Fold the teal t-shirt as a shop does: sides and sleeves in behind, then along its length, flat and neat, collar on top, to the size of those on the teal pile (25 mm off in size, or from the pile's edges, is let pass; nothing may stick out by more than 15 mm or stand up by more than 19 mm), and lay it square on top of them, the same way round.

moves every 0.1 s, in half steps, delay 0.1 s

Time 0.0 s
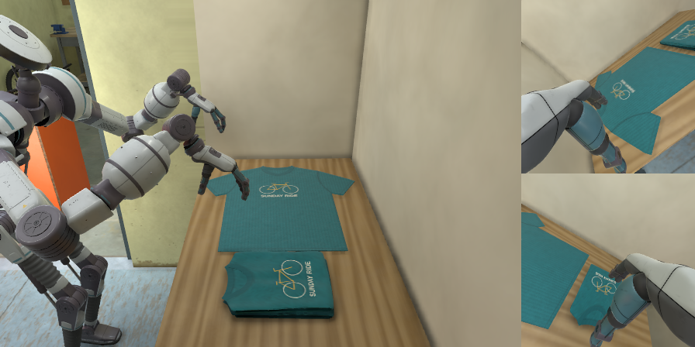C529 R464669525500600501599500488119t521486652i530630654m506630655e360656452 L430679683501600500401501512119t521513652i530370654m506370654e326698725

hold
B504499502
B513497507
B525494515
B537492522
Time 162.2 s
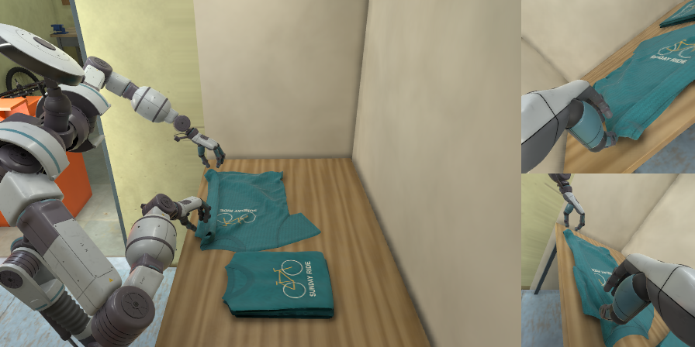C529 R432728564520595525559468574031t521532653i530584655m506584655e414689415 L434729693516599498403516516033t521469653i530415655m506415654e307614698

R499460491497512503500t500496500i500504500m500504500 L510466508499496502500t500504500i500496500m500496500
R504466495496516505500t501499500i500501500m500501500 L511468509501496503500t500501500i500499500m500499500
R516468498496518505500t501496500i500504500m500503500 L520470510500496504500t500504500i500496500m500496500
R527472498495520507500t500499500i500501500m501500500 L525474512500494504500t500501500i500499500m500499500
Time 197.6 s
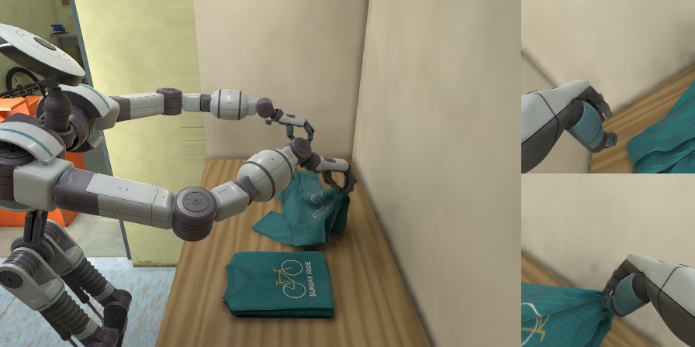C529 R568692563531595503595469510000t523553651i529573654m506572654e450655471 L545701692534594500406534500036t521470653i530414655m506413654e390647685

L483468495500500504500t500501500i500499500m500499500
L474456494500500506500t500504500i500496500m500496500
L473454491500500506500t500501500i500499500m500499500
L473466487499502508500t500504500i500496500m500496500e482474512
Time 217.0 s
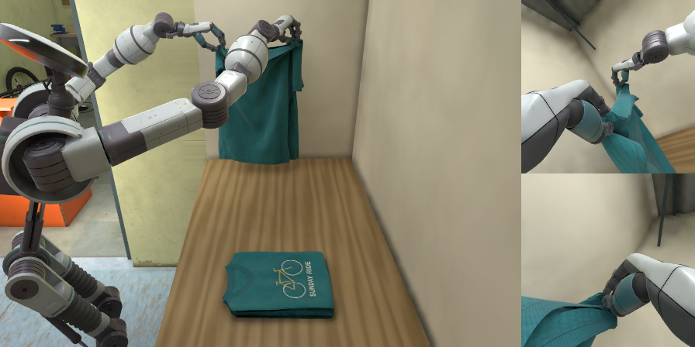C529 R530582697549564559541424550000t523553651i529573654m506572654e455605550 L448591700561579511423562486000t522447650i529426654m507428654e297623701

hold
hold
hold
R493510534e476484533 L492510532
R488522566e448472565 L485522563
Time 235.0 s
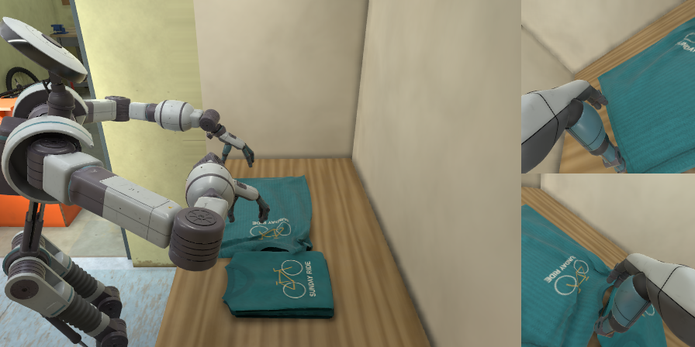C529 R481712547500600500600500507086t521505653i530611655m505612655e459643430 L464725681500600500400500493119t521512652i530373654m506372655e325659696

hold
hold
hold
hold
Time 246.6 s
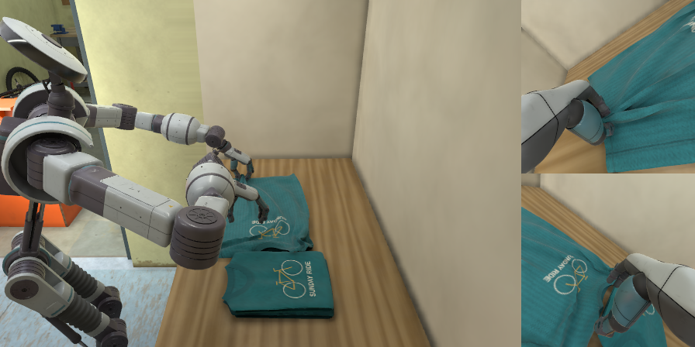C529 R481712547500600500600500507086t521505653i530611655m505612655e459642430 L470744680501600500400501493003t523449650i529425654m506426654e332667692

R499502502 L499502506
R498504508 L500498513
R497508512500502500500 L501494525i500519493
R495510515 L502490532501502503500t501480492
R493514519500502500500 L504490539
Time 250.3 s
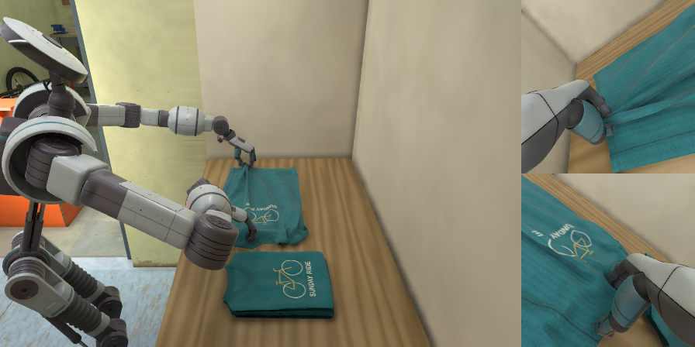C529 R470745563500600500600500502086t521505653i530611655m505612655e463663452 L473742709500600500400500498002t524449651i531426655m506427654e337665692

Rt501499500
hold
Rt500503500i500497500m500497500
Rt500509500i500495500
Rt501518500i500489500m500494500
Rt501524499i500485500m500492499
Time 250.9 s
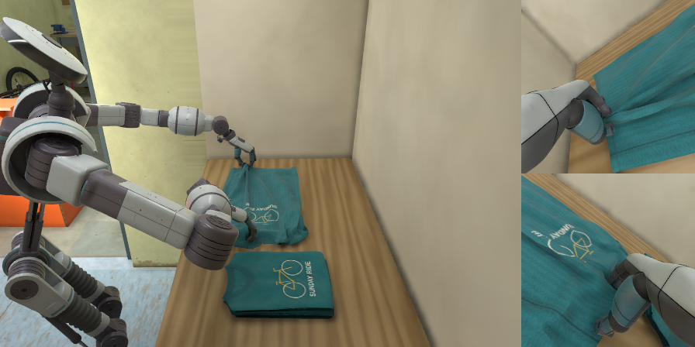C529 R470745563501600500600499502080t521509653i530609655m506610654e463663452 L473742709500600500400500498002t524449651i531426655m506427654e337665692

Rt502525497i500483499m500489499
Rt501516498i500487499m500490499
Rt500506499i500493499m500494500
Rt499492501i500502500m500500501
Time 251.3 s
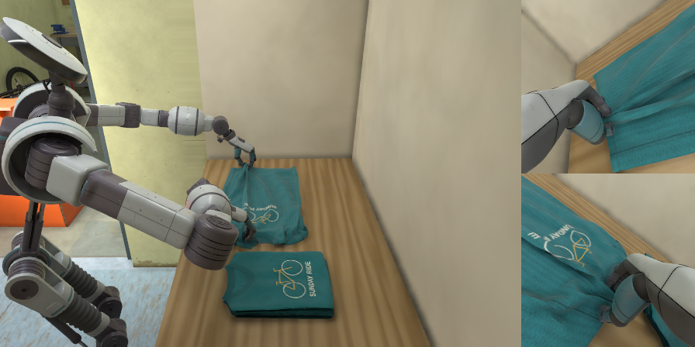C529 R470745563500600500600500502041t523534651i530592654m506598653e463663452 L473742709500600500400500498002t524449651i531426655m506427654e337665692

Rt499483502i500509501m500504501
Rt499481502i500510501m500505501
Rt499484501i500510501m500505501
Rt500488500i500507500m500504501
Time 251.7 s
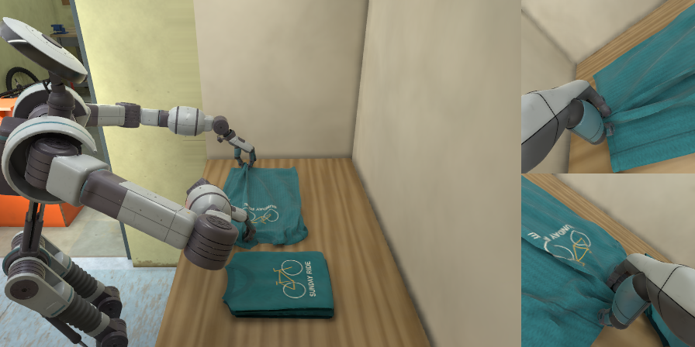C529 R469745563500600500600500502061t521518653i530599655m506601654e463663452 L473742709500600500400500498002t524449651i531426655m506427654e337665692

Rt500492500i500505500
hold
Rt500505500i500497500m500498500
Rt500508500i500497500m500499500
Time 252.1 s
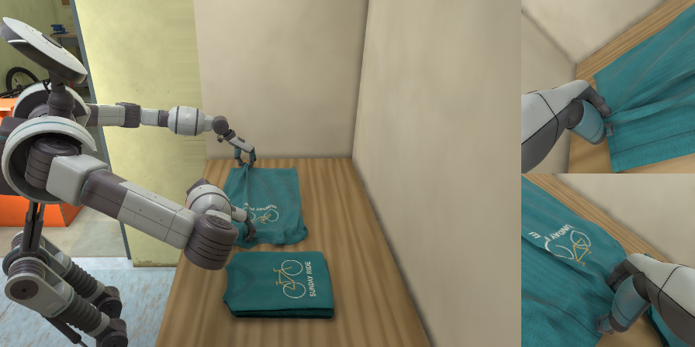C529 R469745563500600500600500502074t521508653i530604655m506602654e463663452 L473742709500600500400500498002t524449651i531426655m506427654e337665692

Rt501519499i500490499m500495499
Rt502528496i500483498m500491498
Rt502531494i500480497m500488498
Rt502524495i500483498m500488499
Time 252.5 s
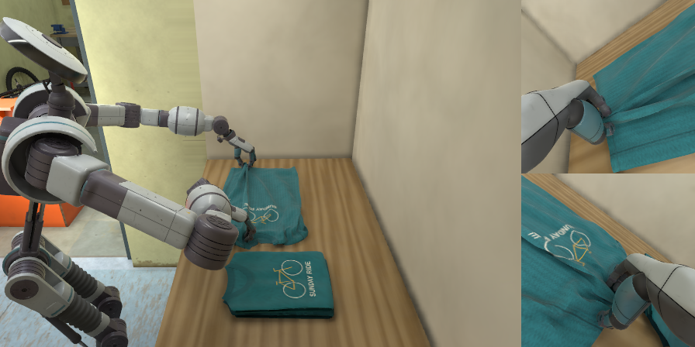C529 R470745563500600500600500502042t522531652i530592654m506596653e463663452 L473742709500600500400500498002t524449651i531426655m506427654e337665692

Rt500511498i500489499m500490500
Rt499500501i500496500
Rt499495502i500500501
Rt499489503i500505501m500502501
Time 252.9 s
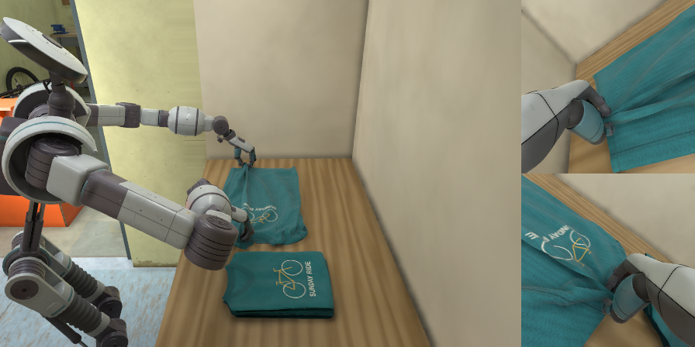C529 R470746563500600500600500502016t523545649i530580652m506584653e463663452 L473742709500600500400500498002t524449651i531426655m506427654e337665692

Rt499484504i500509502m500505502
Rt499484503i500509502m500506502
Rt499488502i500508501m500505501
Rt499492501i500506501m500504501
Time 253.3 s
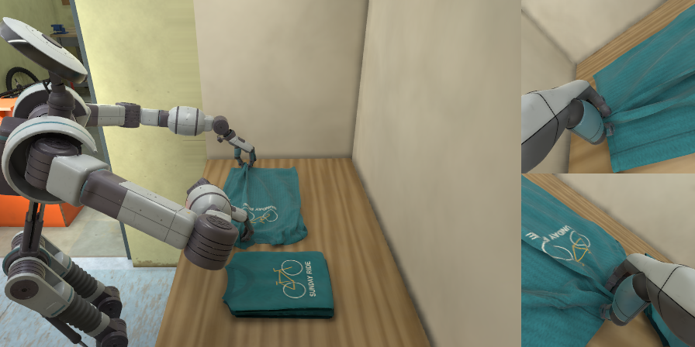C529 R469745563500600500600500502038t522530653i530587654m506588654e463663452 L473742709500600500400500498002t524449651i531426655m506427654e337665692

Rt500495501m500503501
Rt500496500i500504500
Rt500503500i500497500m500497500
Rt501509498i500495499m500498499
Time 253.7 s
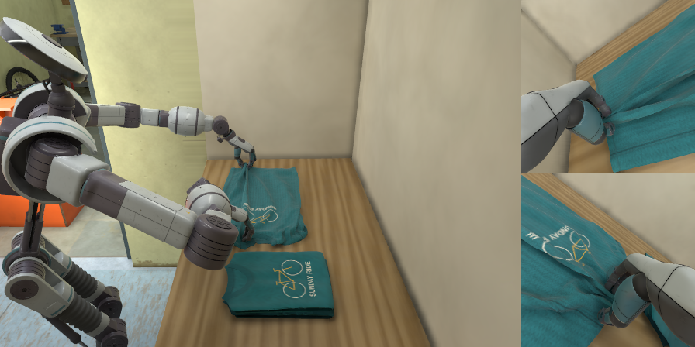C529 R469745563500600500600500502046t521524653i530591655m506590655e463663452 L473742709500600500400500498002t524449651i531426655m506427654e337665692

Rt501518497i500490499m500495499
Rt502525494i500486497m500494498
Rt502526493i500484496m500492498
Rt502520494i500486496m500492498
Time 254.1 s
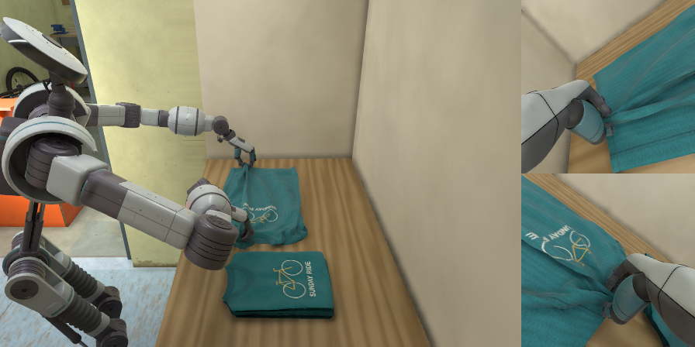C529 R470746563500600500600500502012t523548649i530578652m506583653e463663451 L473742709500600500400500498002t524449651i531426655m506427654e337665692

Rt501514496i500489497m500493499
Ri500490497m500494499
Rt501512496i500488497m500494499
Rt501513495i500487496m500494499
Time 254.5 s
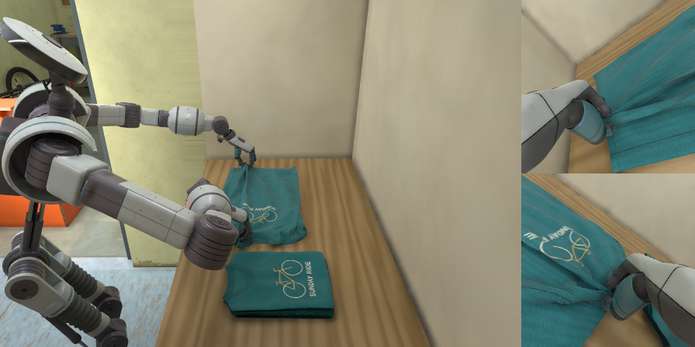C529 R470746563500600500600500502004t523552649i530576652m506577652e463663452 L473742709500600500400500498002t524449651i531426655m506427654e337665692

Rt501514495i499486496m500494499
Rt501516494i499485495m500494498
Ri499484495m501494498
Rt501517493m501494498
Rm501493498
Ri500483494
Rt502518493
hold
Ri500483494m500493498
Rt501519493i500482494
hold
Rm500493497
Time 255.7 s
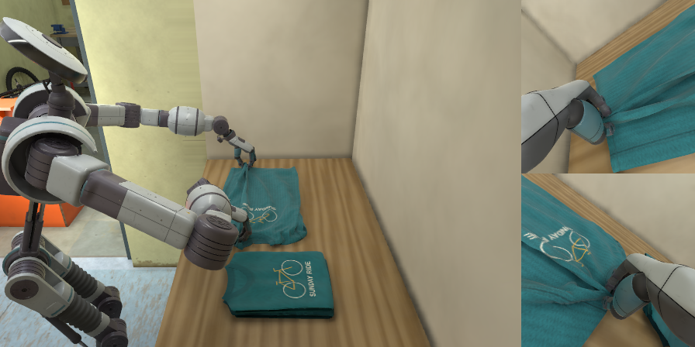C529 R470745563500600500600500502003t523551650i530575654m506574654e463663451 L473742709500600500400500498002t524449651i531426655m506427654e337665692

Rt501520492i499481494m500492497
Ri499481493
Rt501521491
Ri499480493m501491497
hold
hold
Rt502523491i499480492m500491496
hold
hold
Rt502523490i500479492
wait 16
R504488500499500497500 L504488502501500498500
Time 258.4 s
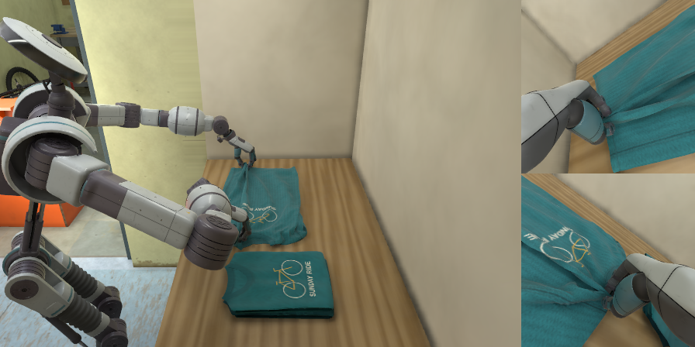C529 R470745563500600500600500502002t523551651i529575655m506573654e463663451 L473742709500600500400500498002t524449651i531426655m506427654e337665692

R511472501498500495500 L510474502500500496500
R515458501499498493500 L512462503499500493500e497484505
R515454501501498494500 L512462503500502491500e495482506
R517448501502498492500 L511458505502502492500
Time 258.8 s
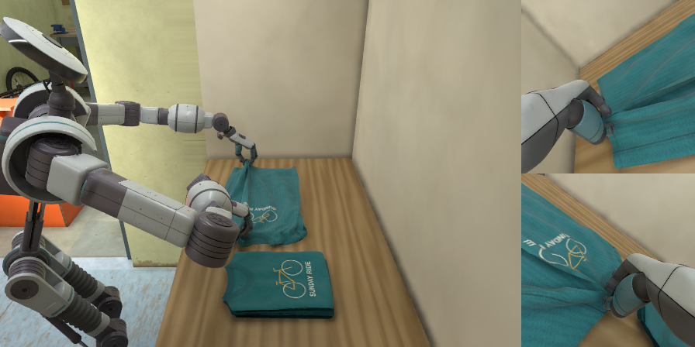C529 R473737563505600500600495503002t523551651i529575655m506573654e464659451 L475734709505600500400505499002t524449651i531426655m506427654e336662693

R517446501500498491500t502523490e508472497 L510458502500500491500
R520442500500498491500e508468497 L512448503500500491500
R520436500500498491500e507468494 L512444503500502491500
R518432500501498489500e507470494 L513440502499502488500
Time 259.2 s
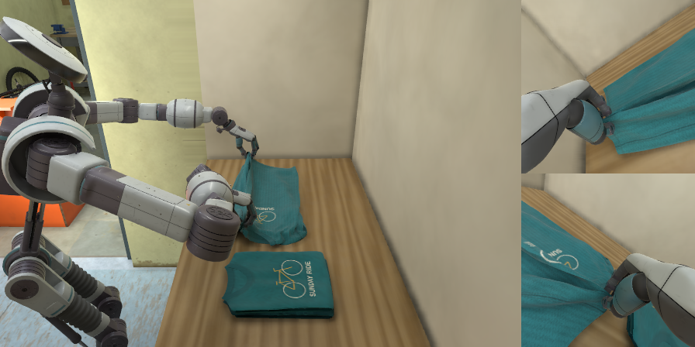C529 R477724564511599501599489505002t523551651i529575655m506573654e465653449 L478724710511599500401511500002t524449651i531426655m506427654e335659694

R518428500500498487500e507468494 L511438501500500487500
R517424501500496487500e505466494 L508436502500500487500
R517422501500498487500e505464494 L509430500500500487500
R518422500502498487500e505464494 L509430500499500488500
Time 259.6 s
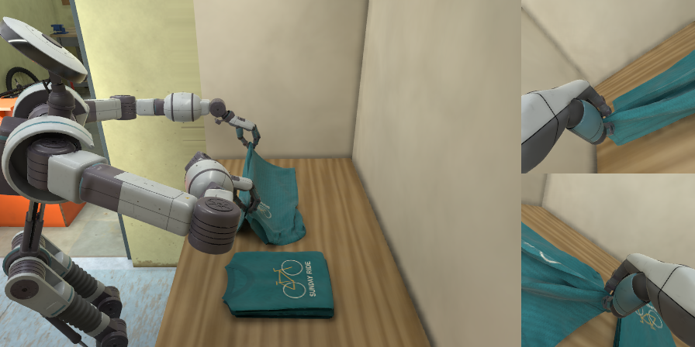C529 R481708564521598501598479507002t523551651i529575655m506573654e467646448 L481709710521598500402521500002t524449651i531426655m506427654e331656696

R520418500502498487500e504464491 L509424500500500487500
R519416498500498487500e503464493 L507422499500500487500
R516412499501498485500e503460493 L506420501500500487500
R513414500501498485500e504460495 L504422500500500487500
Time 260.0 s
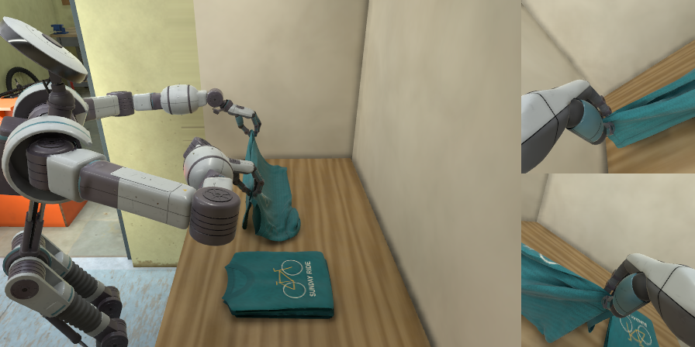C529 R486689564531595503595469508002t523551651i529575655m506573654e467637447 L483692710530595500405530500002t524449651i531426655m506427654e329652697

R511412501501498485500e504462497 L504416502501500485500
R504412500500496487500e501464494 L502416501501500485500
R503412499502498487500e501462498 L500418500500500487500
R501414498502498487500e501460498 L498416499499500488500
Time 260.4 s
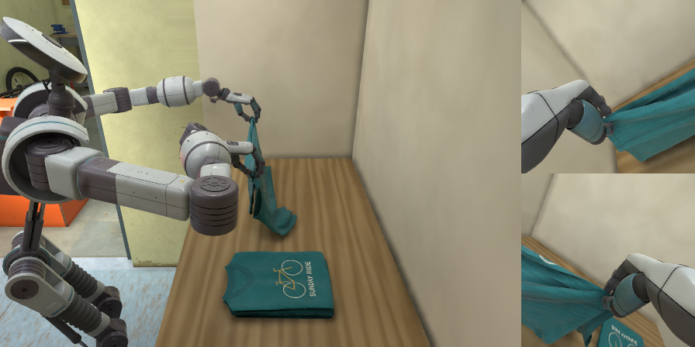C529 R488669564540591504591459510002t523552651i529575655m506573654e468629446 L483674710541591500409541500002t524449651i531426655m506427654e325648699

R498416499501498489500e501462498 L497418501499500488500
R498416499501498489500e500462500 L497418501499500488500
R497418501502498490500e499464502 L496420500500500491500
R498422499502500490500e500466500 L496422500500500491500
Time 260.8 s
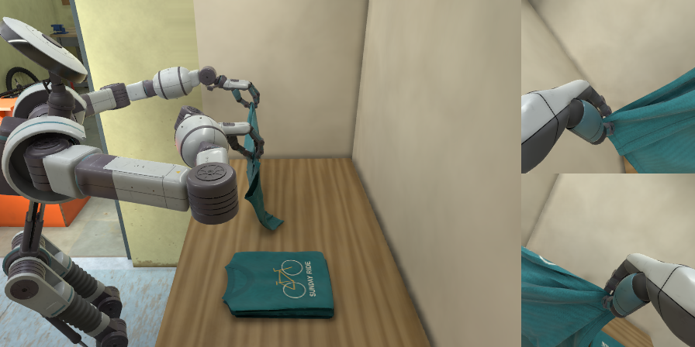C529 R488651564547588506587452511002t523552651i529575655m506573654e468621445 L483656710547588500412547499002t524449651i531426655m506427654e324644700

R498424499501500489500e499462502 L494422499500500491500
R498430499500498491500 L494430499500500491500
R500430500502498492500 L493432501500500491500
R500438500501498494500 L493438501499500493500
